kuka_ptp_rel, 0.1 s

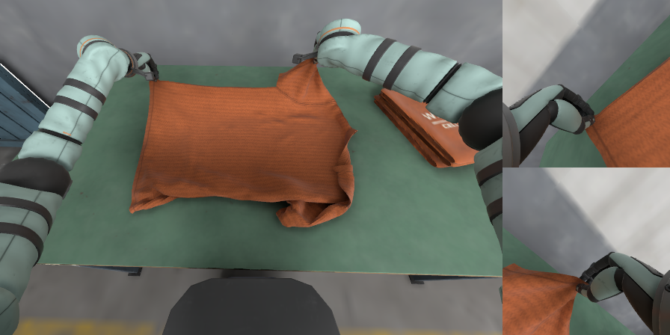R joints 92 48 -72 71 49 -66 91, 775 -195 153, 43 -8 -90, 89 -16 44, 1, tips 14 34 103, 17 47 105, 3 48 104. L joints 65 43 -20 64 54 -64 34, 763 313 98, 30 -1 -95, -95 2 -30, 0, tips 13 -37 102, 17 -48 104, 4 -47 104. Torso joints 170. Base. Head 0 45. Camera 188 0 470, 53 0 -85, 0 -100 0

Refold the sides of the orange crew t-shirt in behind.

R: PTP_REL {A1 0.57, A2 -1.62, A3 0.01, A4 -2.88, A5 0.48, A6 0.91, A7 -1.53}
R: GRIP(0.0)
L: PTP_REL {A1 -0.09, A2 0.25, A3 0.19, A4 -0.37, A5 -0.04, A6 0.75, A7 -0.55}
